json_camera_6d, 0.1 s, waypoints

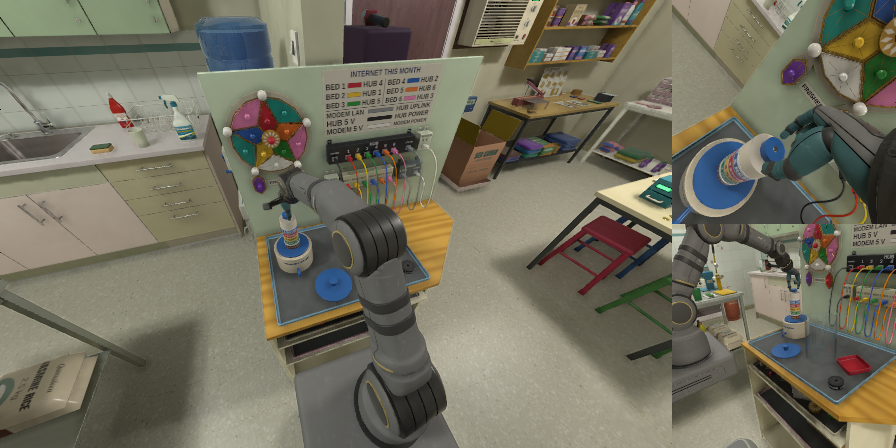R -167 -39 763, -3 70 71, -39 -66 64, 26, tips 13 13 105, 13 67 106, 5 36 62. Base. Head -18 44. Camera 765, 0 -72 -69
{"arm": {"position": [-0.167, -0.039, 0.763], "rotation": [-0.919, 0.258, -0.298, -0.393, -0.662, 0.638], "gripper": 0.026, "thumb": [0.013, 0.013, 0.105], "index": [0.013, 0.067, 0.106], "middle": [0.005, 0.036, 0.062]}, "base": [0.000, 0.000, 0.000], "head": [-0.315, 0.768]}

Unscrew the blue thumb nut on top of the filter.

{"arm": {"position": [-0.170, -0.040, 0.761], "rotation": [-1.000, 0.008, -0.018, -0.018, -0.727, 0.687], "gripper": 0.027, "thumb": [0.013, 0.012, 0.105], "index": [0.013, 0.067, 0.105], "middle": [0.005, 0.036, 0.062]}, "base": [0.000, 0.001, 0.000], "head": [-0.313, 0.768]}
